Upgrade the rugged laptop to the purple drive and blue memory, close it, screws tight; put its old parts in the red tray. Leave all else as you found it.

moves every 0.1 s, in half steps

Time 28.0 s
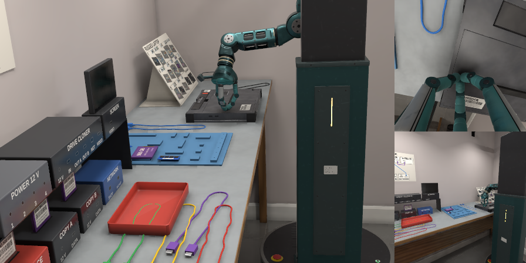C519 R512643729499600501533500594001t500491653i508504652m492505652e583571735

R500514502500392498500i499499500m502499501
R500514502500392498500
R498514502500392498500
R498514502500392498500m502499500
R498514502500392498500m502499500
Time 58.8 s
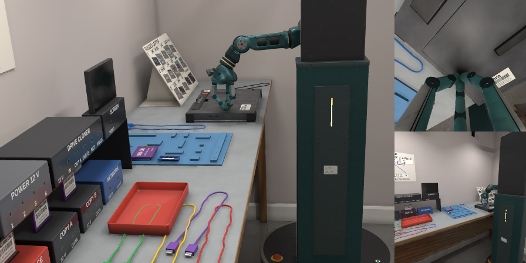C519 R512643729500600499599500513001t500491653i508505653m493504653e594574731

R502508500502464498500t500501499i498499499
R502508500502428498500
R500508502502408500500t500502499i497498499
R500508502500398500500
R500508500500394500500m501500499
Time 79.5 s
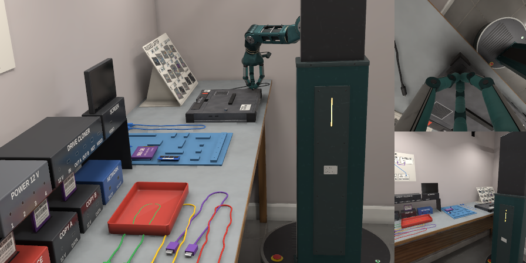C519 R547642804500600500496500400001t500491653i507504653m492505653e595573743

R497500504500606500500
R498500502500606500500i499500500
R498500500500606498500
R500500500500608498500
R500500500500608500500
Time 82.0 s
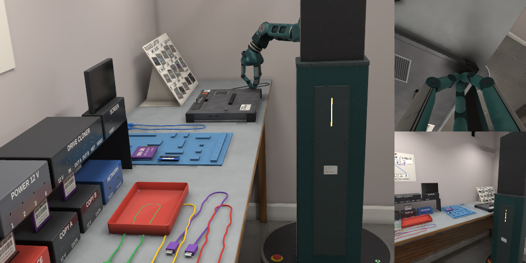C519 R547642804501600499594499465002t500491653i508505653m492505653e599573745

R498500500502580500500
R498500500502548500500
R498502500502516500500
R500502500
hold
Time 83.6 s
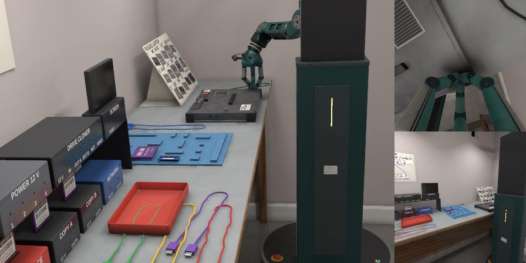C519 R547643804501600502593498538001t500491653i507504652m492505652e594569757

R500506500496392499500
R500506500498392500500
R500506500498392498500m503498499
R500506500498392498500
R500506500496394497500
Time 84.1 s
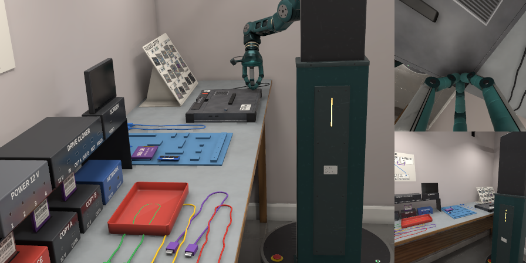C519 R547643804500600502507498600001t500491652i507504652m492505652e582560771

R500506500496394497500
R500506498498392498500
R502506498498392498500
R502506498498392498500t500502499i499499500
R500506498500392498500
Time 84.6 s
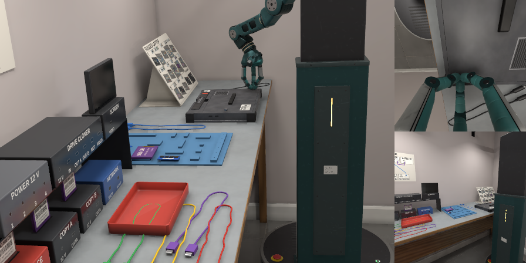C519 R547643804500600500420500560001t500491652i507504652m492504652e571554772

R502506498500392498500
R502508498498394498500
R502508500498394498500t500503499m503498499
R502508498500392500500i499499500
R502508498500392500500
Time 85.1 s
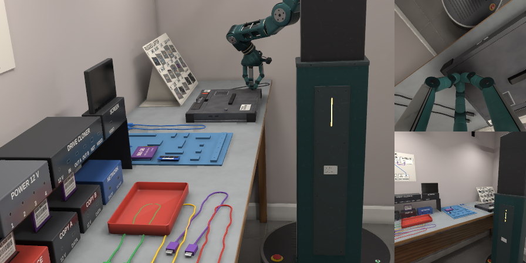C519 R546643804500600500407500464001t500491652i508504652m493504653e577564758

R502508498500392498500
R502508498500392498500
R502508498500392500500i498499500
R502508500500392500500
R502508498500394500500t500503500
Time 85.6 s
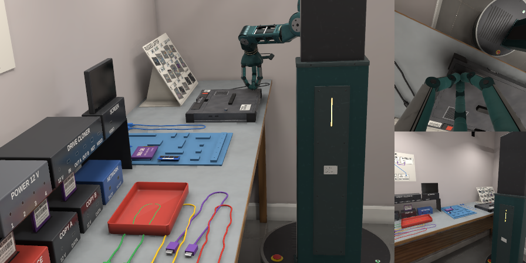C519 R547643804501600500481500402000t500492652i508504653m493504653e592572746

R502508500500398500500
R502508500500406500500t500503499
R502508500500418500500
R502508500500450502500
Ri498499499
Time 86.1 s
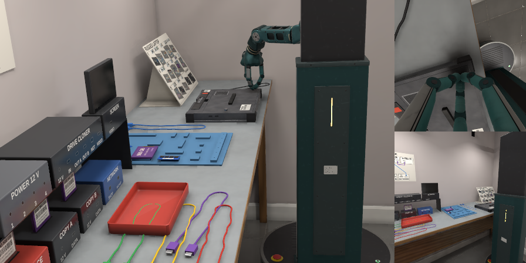C519 R547643804501600500554500416000t500492653i508504653m493504653e599574741

hold
R502508500500500500500
hold
R500500500
R502494500498506500500t500502498
R502496500498534500500t500501499m501499499
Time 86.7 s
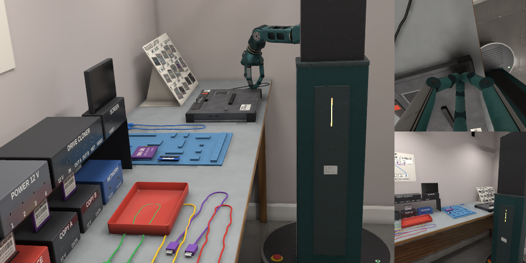C519 R547643804501600500554500416000t500492653i508504653m493504653e600574741

R500498500500566500500t500500499i499499499m500500499
R498498500502588498500
R498498500502600498500t500501500
R498500500502604500500t500501500m501500500
R498500502502606500500
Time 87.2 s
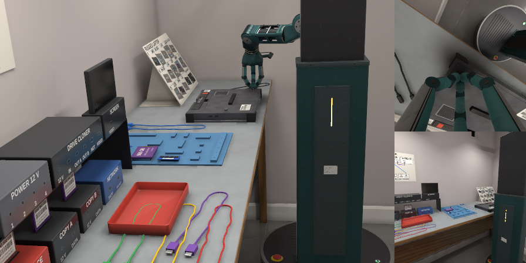C519 R547642804501600500476500403001t500491653i508504653m492505652e592572745

R498500502500606500500
R498500502500606500500
R500500500500606500500
R500498500500606500500
R500498500498606500500
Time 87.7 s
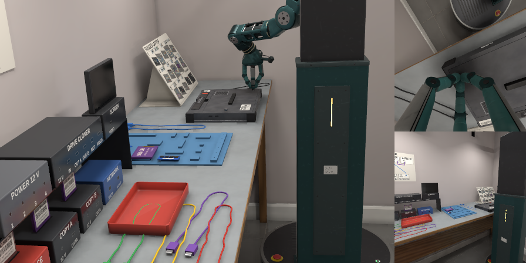C519 R547642804500600501405501469001t500491653i508504653m492505653e578565757

R500500500498606500500
R500500500498606500500
R500498500500606502500
R500498502500606502500
R500500500500606502500
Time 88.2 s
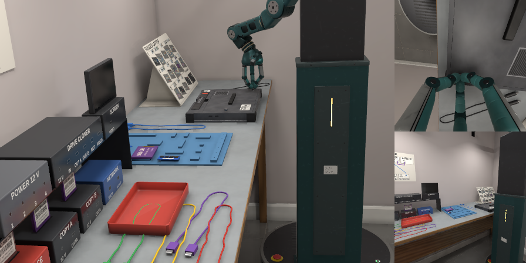C519 R547642804501600501423500564001t500491653i508504653m492505653e572556771

R500500500500606502500
R502500500500604500500
R502500502500606500500
R502500500500606502500
R502500500502606502500
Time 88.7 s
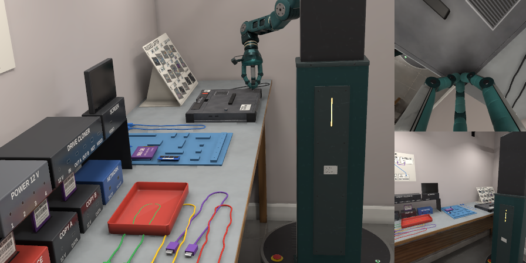C519 R547642804502600500503500600001t500491653i508504653m492505653e582560771

R502500500502604502500
R502500498502606502500
R500502498502606500500
R500502500502604500500
R500500500502604502500
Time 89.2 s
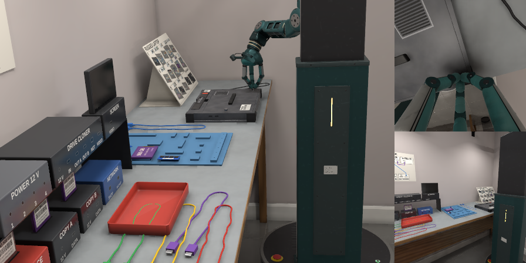C519 R547642804502600500590499543001t500491653i508504653m492505653e594570756

R502500498502606502500
R502502498502606500500
R500500500502600500500
R500500500502592498500
R500502500502580498500
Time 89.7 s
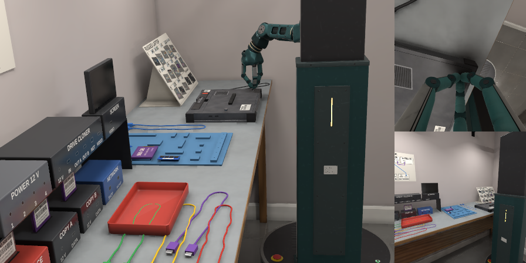C519 R547642804501600499587499450001t500491653i508504653m492505653e600574743

R498500500502548500500
R498500500502518500500
hold
hold
hold
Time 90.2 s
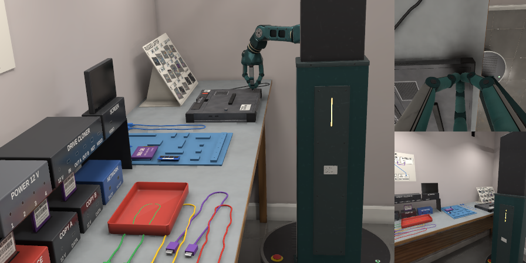C519 R547642804501600500574500432001t500491653i508504653m492505653e600574742

hold
R500508500
R500514500500494500500
R500510500500464500500
R502508498498432500500i499500500
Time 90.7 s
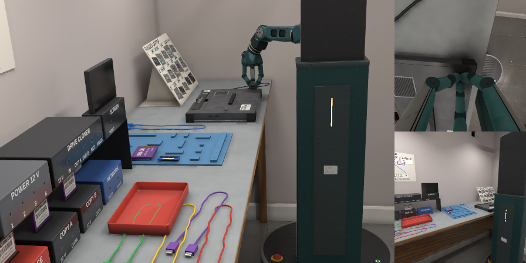C519 R547643804501600501585500447001t500491653i508504652m492505652e600574742

R502508500498412500500
R500508500498400500500
R500508500498394500500m501499500
R500508500498392500500
R500508500498392500500
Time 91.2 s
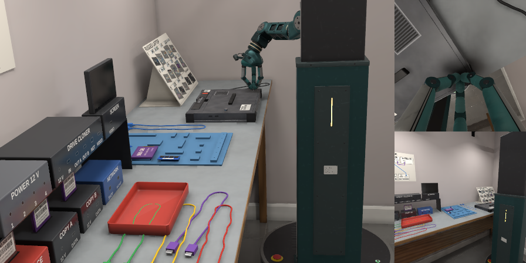C519 R547643804501600502592499538001t500491653i508504652m492505653e596571753

R500508500496392499500
R500508500496392497500m502499500
R500508500496394497500
R500506500496392499500
R500508500498392500500
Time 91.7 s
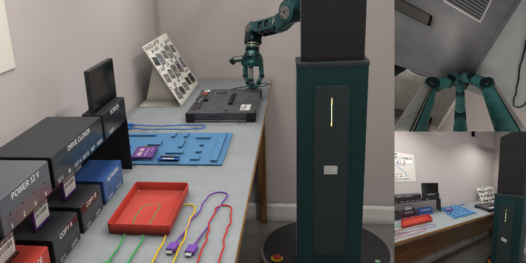C519 R547643804500600501517499599001t500491653i508504653m492504653e584562769

R500508500498392498500i499499500
R500506500498394498500
R500508500498394498500
R500508498498392498500
R500506498498392498500
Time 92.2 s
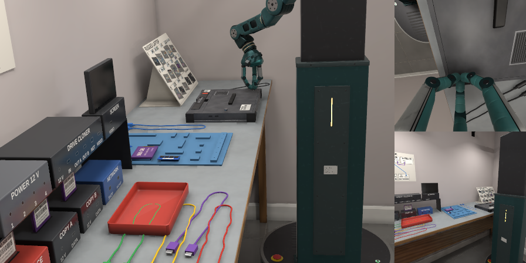C519 R547643804500600501426500567001t500491653i508504653m493504653e572554773

R500508498498392498500t500502499m502499499
R500508498498392498500
R500508498500394500500
R502508498500394500500i498499499
R502508498500392498500
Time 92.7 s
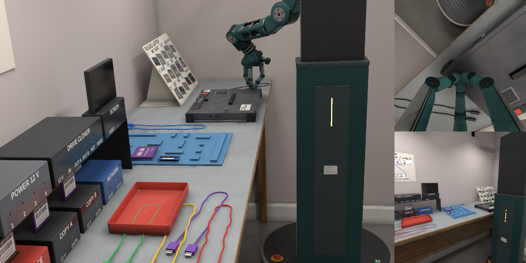C519 R547643804500600500404500474001t500491652i508504653m493504652e575562761

R500508498500392498500
R502508500500392498500
R502508500500392498500
R502508498500392500500
R502508498500394500500t500502499
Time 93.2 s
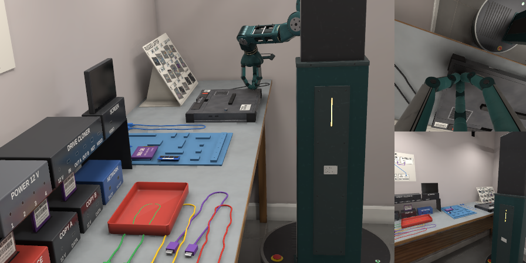C519 R547643804501600500471500404001t500491652i508504652m493504652e589571747

R502508498500394500500
R502508500500398500500i497498500
R502508498500406500500
R502508500500418500500t500503500
R502508500500450500500
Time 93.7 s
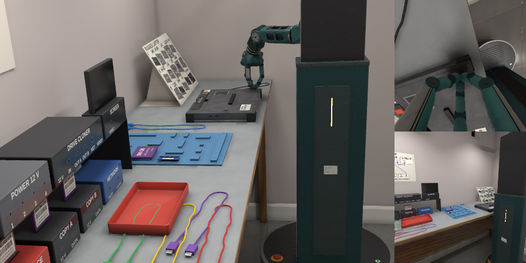C519 R547643804501600500552500415000t500492653i507504653m492504653e599574742

R500508500500482502500i498499499
R500508500
hold
Rt500502498i497498498
R500500500m503498499
R500494500498506500500
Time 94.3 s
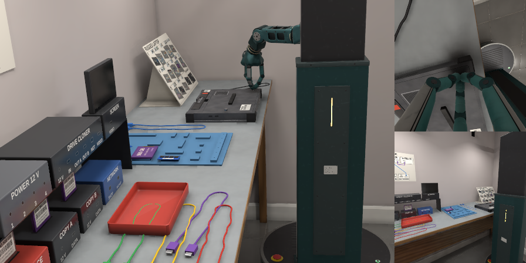C519 R547643804500600501555500417000t500492653i507504653m493504653e600574741

R500496500498536500500t500501499i498499499m501499499
R500496500500568500500i499500500
R500498500502586498500t500501500m500500499
R500500500502598498500t500501500
R498500502502604500500i500500499
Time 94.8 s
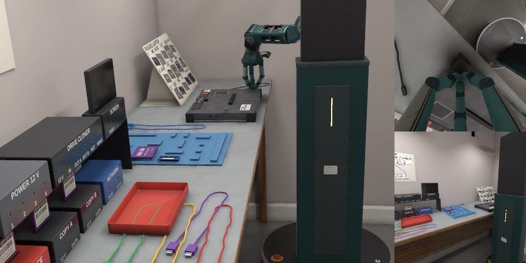C519 R547642804501600500496500400001t500491653i508504653m492505652e594573744

R496500501502606500500m501500500
R498500502500606500500
R500500500500606500500
R500498500500606500500
R498498500500606500500
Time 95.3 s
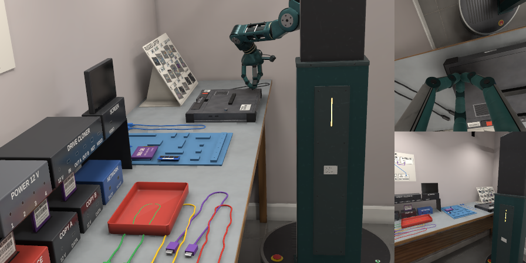C519 R547642804500600501413501450002t500492653i508505652m492505653e580566754

R500500500498606500500
R500500500498606500500
R500500502500606502500
R500498502500606502500
R500498500498606502500
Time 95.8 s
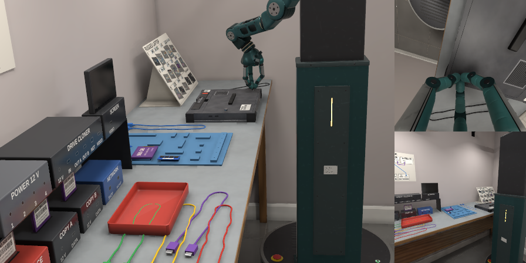C519 R547642804501600501412500547002t500492653i508505652m492505653e572557769

R500498500500606500500
R502500500500606500500
R502500500500606502500
R502500500500606502500
R502500500502604502500
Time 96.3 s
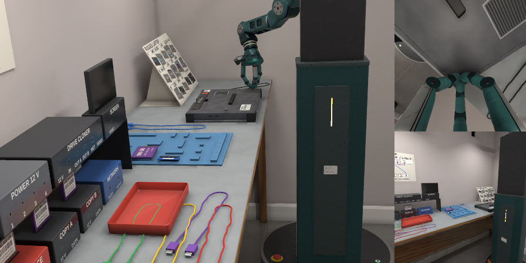C519 R547642804501600500493500600002t500492653i508505652m492505653e580558772

R502502500502604502500
R502502500500606502500
R500500500500606500500
R500500500502606500500
R502502500502606500500
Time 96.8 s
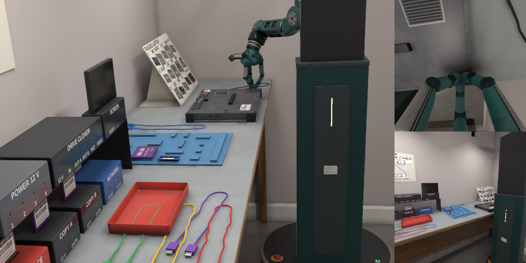C519 R547642804502600500574499568002t500492653i508505652m492505653e592568760

R502502498502606500500
R500500498504604501500
R500500498504604501500
R500500500502600500500
R500500500502592500500
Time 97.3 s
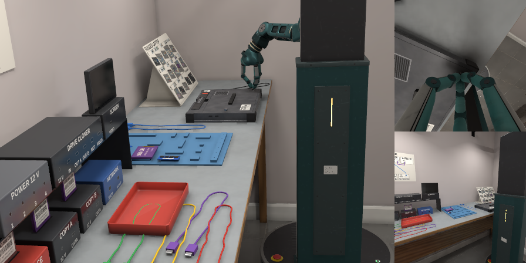C519 R547642804501600499594499466002t500492653i508505652m492505653e599573745

R500500500502582500500
R498500500502550500500
R498500500
hold
hold
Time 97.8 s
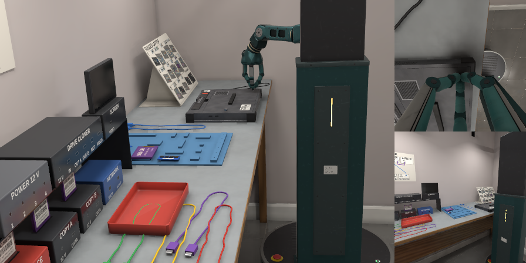C519 R547642804501600500574499433002t500492653i508505652m492505653e600574742

R500508498
R500514498500494500500
R500510500500464500500
R502506500500432500500i499499500
R502506500498414500500t500499500
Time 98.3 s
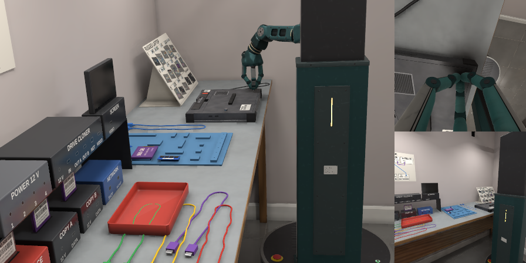C519 R547643804501600501589500454001t500492652i508505652m492505653e600573743

R502506500498402498500
R500506500498394500500i498499500m501499500
R500506500498392500500
R500506500498392500500
R500506500496392499500t500501500m502499499
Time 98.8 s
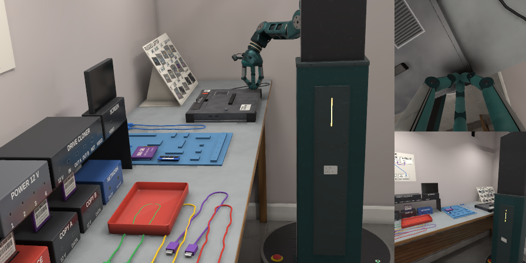C519 R547643804501600502588498547001t500491652i507504653m492505653e594570756

R500506500496392499500
R500506500496392497500
R500506500498392498500
R500506498498392500500t500501500
R500506498496394497500m502499499
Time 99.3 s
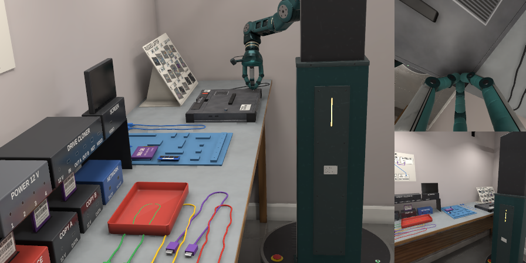C519 R547643805500600502517498599001t500491653i507504653m492505653e582560771

R500506498496394497500
R500506498498392498500m503498499
R502506498498392498500
R502506498498392498500
R502506498498392498500
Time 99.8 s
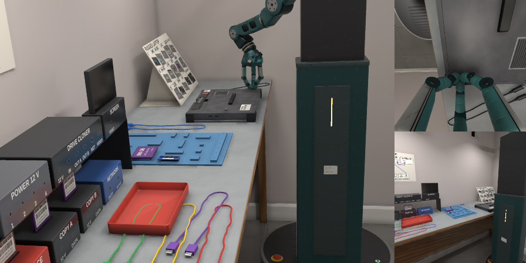C519 R547643805500600500426500567001t500491653i507504653m492504653e571554772

R502506498500394498500
R502506498500394498500t500502499
R502506498500392498500i498499499
R502506498500392498500
R502506498500394498500
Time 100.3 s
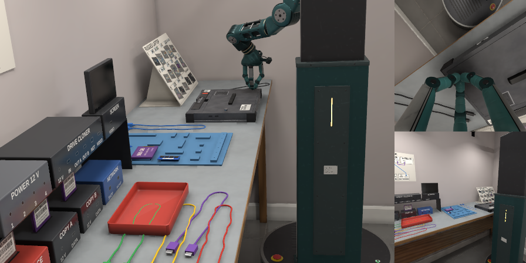C519 R546643804500600500407500464001t500491653i508504653m492504653e577564758

R502506498500392498500
R502506498500392500500
R502506498500392500500
R502506500500392500500
R502506500500394500500t500502499m503498498
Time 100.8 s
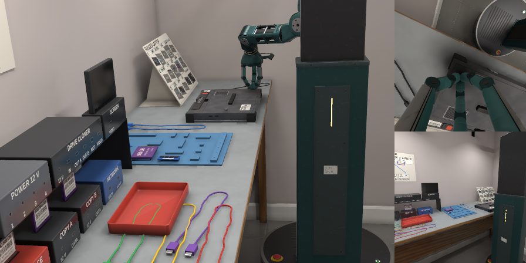C519 R547643804501600500481500402001t500491653i508504653m493504653e592572745

R502506500500398500500
R502506498500406500500
R502506500500418500500
R502506500500450502500
hold
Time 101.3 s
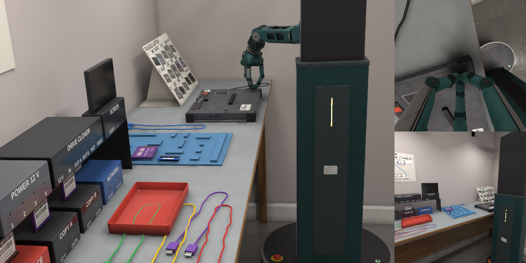C519 R547643804501600500554500416001t500491652i508504653m493504652e599574741

R502506500500496500500
hold
Ri497498499
hold
R500500500t500503500
R500494500500506500500t500503499
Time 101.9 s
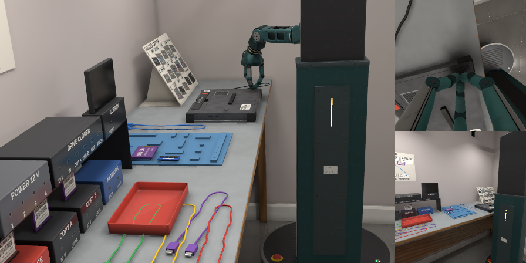C519 R547643804501600501556500417000t500491653i507504653m493504652e600574741

R500496500500536500500t500502499i498499498m502499499
R500498500500568500500t500500499i499500499m501500500
R500498500500586500500
R500498500500598500500
R498500500502606500500
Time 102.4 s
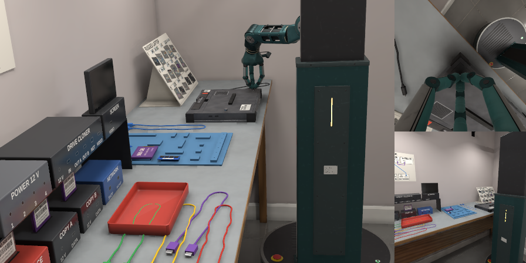C519 R547642804501600500496500400001t500491652i508504653m492504653e595573744

R496500501502606500500
R498500502500606500500
R500500500500606500500
R500498500500606500500
R498498500498606500500
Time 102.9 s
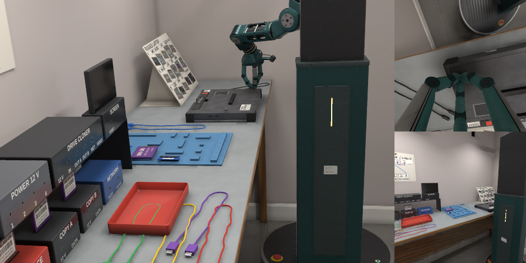C519 R547642804500600501413501450001t500491652i508504653m492504653e581567754

R498500500498606500500
R500500500498606500500
R502500502498606500500
R500498502500606500500
R500498500500606502500
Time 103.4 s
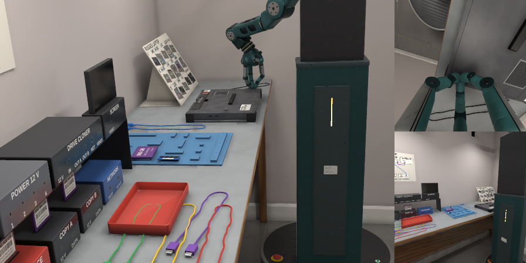C519 R547642804501600501412501547001t500491652i508504653m492504653e572556769

R502500500500606502500
R502500500500606502500
R500500502500606502500
R500500500500606500500
R502500500500604500500
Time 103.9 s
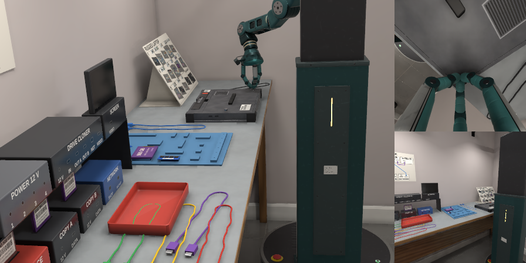C519 R547642804501600500493500600001t500491652i508504653m492504653e580558772

R502500500502604502500
R502500500502606502500
R502500498502606502500
R500502498502606500500
R500502500502606500500
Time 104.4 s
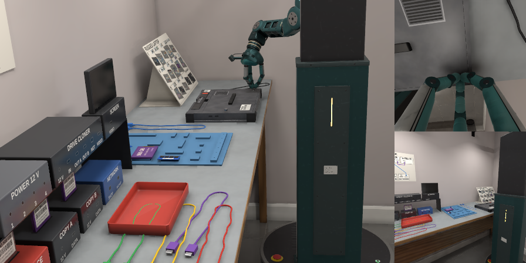C519 R547642804501600500580499560001t500491652i508504653m492504653e592568759

R502504500502606500500
R502508498502606502500
R500510498502604500500
R500508500502600500500
R502508498502592498500
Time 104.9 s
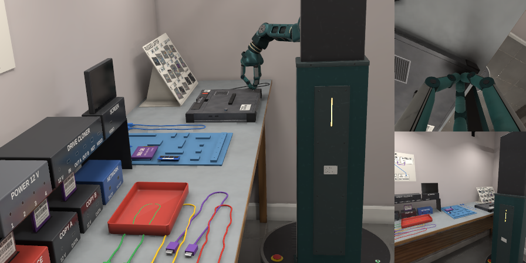C519 R547643804500600499594499465001t500491652i508504652m492504653e599573745

R500508498502580498500
R500506500502548498500t500501500i499500500
R500506500502516498500
hold
hold
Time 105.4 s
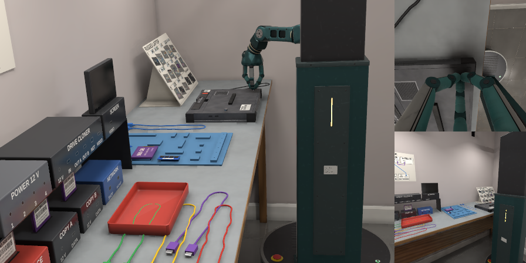C519 R547643804500600500574500432001t500491653i508505653m492504653e600574742

R502508500500464498500
R502508500500428498500i498499500
R502508500500408498500
R502508500498398498500
R502508500498394498500t500501500
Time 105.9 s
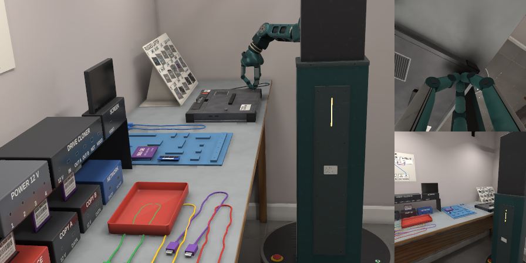C519 R547643804501600500599499488001t500491653i508504653m492504653e598573747

R500508500498390498500
R500508500498390500500i498499499
R500508500498390500500
R500508500498390498500m502499499
R500508500498392498500
